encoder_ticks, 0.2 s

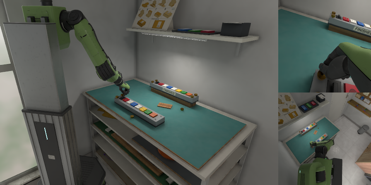R joints -34 36 108 -45 82, 316 -358 899, 17 23 -96, 67 -74 -6, 0, tips 29 60 115, 20 65 128, 5 59 123, -10 40 66. Torso joints 906. Base. Camera -959 -710 1483, 90 15 -40, 17 -98 1
1664,2455,3277,1539,2983,0,29,60,115,20,65,128,5,59,123,-10,40,66,906,0,0,2048

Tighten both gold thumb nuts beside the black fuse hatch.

1660,2464,3290,1531,2990,0,26,60,115,21,60,126,6,56,122,-10,40,66,906,0,0,2048
